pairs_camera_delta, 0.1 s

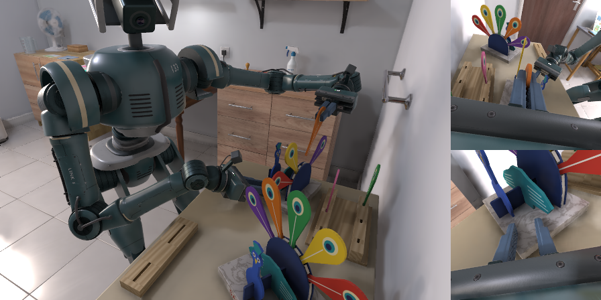R 103 107 798, 85 21 47, 35 45 -82, 28. L 267 -95 780, -63 57 -53, -76 -32 56, 3. Base. Camera 506, 1 -88 -47

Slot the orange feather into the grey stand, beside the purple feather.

R: position x=+0 y=+8 z=+4 rotation rx=-0.3 ry=-0.7 rz=+1.3 | L: position x=+5 y=+7 z=-4 rotation rx=+0.0 ry=-0.1 rz=+0.0 grip=-3 | base forward=+0 left=+0 turn_left=+0.0
